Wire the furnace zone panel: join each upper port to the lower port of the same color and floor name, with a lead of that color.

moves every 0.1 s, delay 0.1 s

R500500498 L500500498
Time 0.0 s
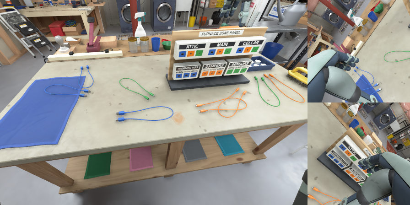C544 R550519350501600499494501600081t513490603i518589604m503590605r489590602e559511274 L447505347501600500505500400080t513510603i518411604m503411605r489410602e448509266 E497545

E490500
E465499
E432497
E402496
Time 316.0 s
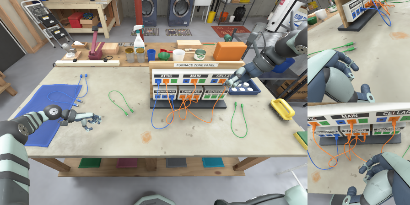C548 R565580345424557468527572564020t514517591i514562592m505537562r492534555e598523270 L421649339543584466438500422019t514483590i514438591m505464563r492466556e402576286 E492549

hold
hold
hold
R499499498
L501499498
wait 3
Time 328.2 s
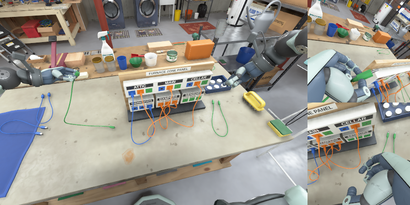C548 R565580345424557468527572564020t514517591i514562592m505537562r492534555e598522270 L423575354597525500508470405003t513472590i515452592m505462553r492464547e393538265 E492549

L500461505492487491500
L501460505492488490500
L501460505493487490500
L501461506493487491500
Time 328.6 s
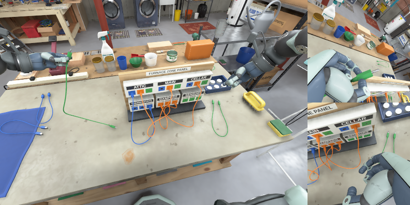C548 R565580345424557468527572564020t514517591i514562592m505537562r492534555e598522271 L423557357598511517520457412003t513472590i515452592m505462553r492464547e395530258 E492549

L501460505492487491500
L501460505492487491500
L501460505493487490500
L501460505493487490500
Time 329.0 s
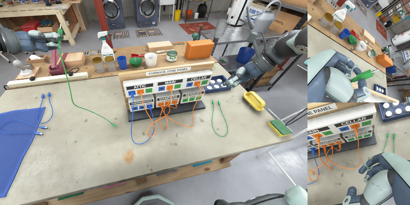C548 R565580345424557468527572564020t514517591i514562592m505537562r492534555e598522271 L423539361594500535529444423003t513472590i515452592m505462553r492464547e398523253 E492549

L501461505492487491500
L501465502493489492500
L502470498495491493500
L501478492496494495500
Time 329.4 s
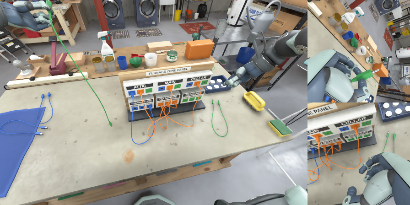C548 R565580345424557468527572564020t514517591i514562592m505537562r492534555e598522271 L423522364585492552533431436003t513472590i515451592m505462553r492464547e403518250 E492549

L501485486497496497500
L500493481499499498500
L500498478500502499500
L499500476500503500500
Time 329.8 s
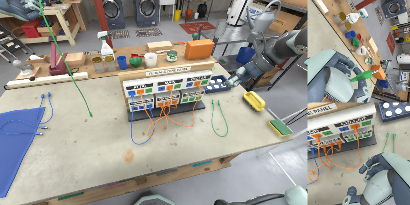C548 R565580345424557468527572564020t514517591i514562592m505537562r492534555e598522271 L424515359581489558533426441002t513472590i515451592m505462553r492464547e405514244 E492549

L499500476500503500500e480511482
L500500476500504501500e468524484
L499499474500504501500e469526488
L498499474500504500500t502495497e477522491
